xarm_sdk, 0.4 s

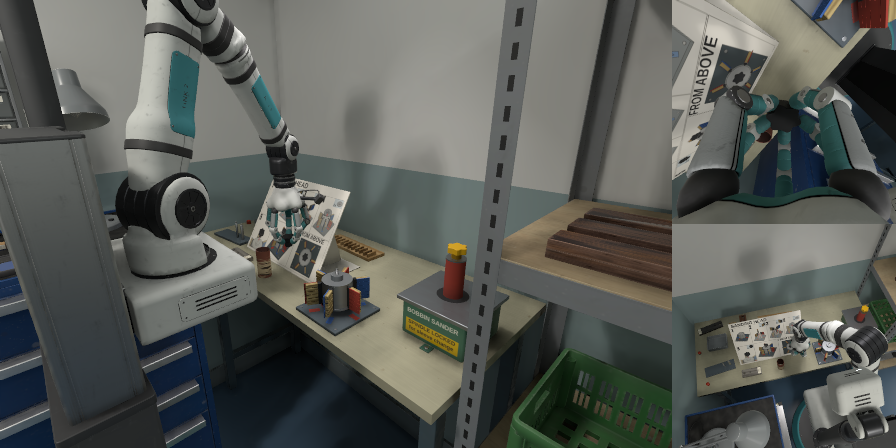R 414 169 160, 0 1 -100, -94 35 0, 34, tips 0 -24 145, 23 -8 145, 15 21 146, -14 20 146, -22 -7 145. Base. Camera -109 -643 526, 62 71 -33, 75 -66 -2
arm.set_servo_cartesian([414.5, 168.6, 159.7, 179.9, 0.4, -110.5])
arm.set_gripper_position(181)
arm.move_thumb(0.0, -23.7, 145.3)
arm.move_index(23.4, -8.2, 145.5)
arm.move_middle(15.5, 21.2, 145.6)
arm.move_ring(-14.2, 20.0, 145.6)
arm.move_little(-22.5, -7.1, 145.3)
base.move(0.0, 0.0, 0.0)

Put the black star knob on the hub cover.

arm.set_servo_cartesian([423.1, 46.1, 159.8, 179.9, -0.1, -109.1])
arm.set_gripper_position(102)
arm.move_thumb(0.0, -5.9, 135.5)
arm.move_index(-1.6, 2.8, 129.5)
arm.move_middle(-0.5, -2.8, 128.6)
arm.move_ring(2.5, -1.9, 129.8)
arm.move_little(2.2, 1.6, 129.6)
base.move(0.1, 0.0, 0.0)
